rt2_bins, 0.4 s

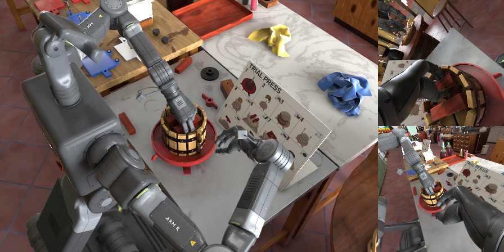R 320 -254 301, -48 47 -74, 71 71 0, 13, tips 15 33 124, 24 61 125, 6 61 126, -10 40 66, -21 39 60. L 341 -30 164, 18 2 -98, 0 100 2, 27, tips 15 -24 124, 24 -66 126, 6 -67 125, -11 -43 56, -22 -42 51. Base. Camera -122 -719 1185, 36 51 -78, 81 -58 0

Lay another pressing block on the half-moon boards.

0 128 128 128 128 128 128 220 128 128 128 128 128 128 128 128 128 128 128 128 128 128 128 131 131 182 128 125 130 183 128 128 128 128 126 128 128 127 128 128 128 131 128 129 129 128 128 128
